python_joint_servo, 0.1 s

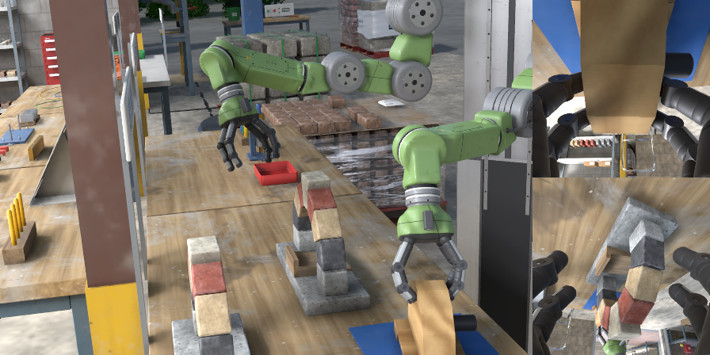R joints 45 7 82 18 140 157 -82, 474 -437 231, 16 42 -89, -94 35 0, 90, tips 18 -53 147, 18 52 147, -18 53 147, -18 -52 147. L joints -15 42 16 36 5 -88 -16, 749 107 114, 41 24 -88, -52 86 -1, 43, tips 18 30 146, 18 -30 146, -18 -30 146, -18 30 146. Torso joints 809. Base. Camera 1828 535 652, -79 -55 -27, -55 83 -6
right.servo_j([0.778, 0.119, 1.437, 0.315, 2.439, 2.736, -1.426])
right.gripper.move(0.090)
right.move_thumb(0.018, -0.053, 0.147)
right.move_index(0.018, 0.052, 0.147)
right.move_middle(-0.018, 0.053, 0.147)
right.move_ring(-0.018, -0.052, 0.147)
left.servo_j([-0.262, 0.732, 0.282, 0.629, 0.085, -1.536, -0.274])
left.gripper.move(0.043)
left.move_thumb(0.018, 0.030, 0.146)
left.move_index(0.018, -0.030, 0.146)
left.move_middle(-0.018, -0.030, 0.146)
left.move_ring(-0.018, 0.030, 0.146)
torso.move(0.809)
base.move(0.000, 0.000, 0.000)

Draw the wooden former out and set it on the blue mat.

right.servo_j([0.779, 0.117, 1.440, 0.315, 2.439, 2.737, -1.427])
right.move_index(0.018, 0.053, 0.147)
right.move_ring(-0.018, -0.053, 0.147)
left.servo_j([-0.266, 0.728, 0.283, 0.632, 0.076, -1.537, -0.270])
left.gripper.move(0.028)
left.move_thumb(0.018, 0.005, 0.137)
left.move_index(0.018, 0.007, 0.131)
left.move_middle(-0.018, 0.008, 0.131)
left.move_ring(-0.018, -0.005, 0.132)
